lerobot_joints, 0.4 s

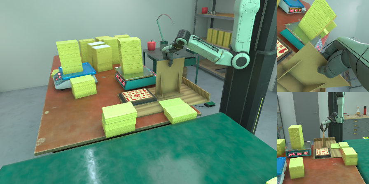R joints 38 -10 129 -46 -95 43, 261 -338 1027, -20 -18 -96, -13 -97 21, 5, tips 19 41 149, 28 65 150, 5 65 149, -16 62 145. Torso joints 789. Base. Camera 1111 614 1439, -48 -76 -44, -83 55 -4
{"j1.pos": 37.9, "j2.pos": -9.9, "j3.pos": 128.5, "j4.pos": -46.3, "j5.pos": -95.0, "j6.pos": 43.0, "grip.pos": 4, "thumb_x.pos": 18.6, "thumb_y.pos": 41.2, "thumb_z.pos": 148.6, "index_x.pos": 27.6, "index_y.pos": 65.3, "index_z.pos": 150.2, "middle_x.pos": 5.0, "middle_y.pos": 65.0, "middle_z.pos": 148.7, "ring_x.pos": -16.4, "ring_y.pos": 61.7, "ring_z.pos": 145.1, "t1.pos": 789.3, "forward.pos": 0.0, "left.pos": 0.0, "turn_left.pos": 0.0}

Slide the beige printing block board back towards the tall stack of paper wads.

{"j1.pos": 37.9, "j2.pos": -9.9, "j3.pos": 128.6, "j4.pos": -46.3, "j5.pos": -95.0, "j6.pos": 43.0, "grip.pos": 28, "thumb_x.pos": 19.5, "thumb_y.pos": 29.4, "thumb_z.pos": 148.6, "index_x.pos": 27.5, "index_y.pos": 80.0, "index_z.pos": 150.1, "middle_x.pos": 5.0, "middle_y.pos": 80.1, "middle_z.pos": 149.8, "ring_x.pos": -16.4, "ring_y.pos": 80.6, "ring_z.pos": 145.1, "t1.pos": 789.3, "forward.pos": 0.0, "left.pos": 0.0, "turn_left.pos": 0.0}
